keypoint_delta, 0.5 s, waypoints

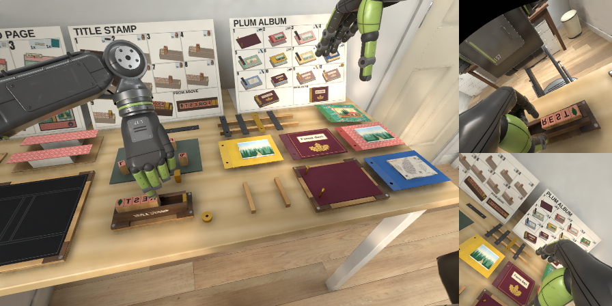R 199 139 391, 0 100 0, -28 0 96, 96, tips 15 -12 123, 21 106 124, 4 106 125, -13 107 122, -28 104 102. L -156 335 270, 0 100 -2, -39 2 92, 17, tips 15 -25 124, 15 -69 126, 6 -44 74, -10 -40 66, -22 -39 59. Base. Camera 417, 0 68 73, 100 0 0

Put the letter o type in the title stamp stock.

R499500500501500500501500500 L487501543488500484516501521t500500500i499500499m500500500r500500500l501500501 B500500500
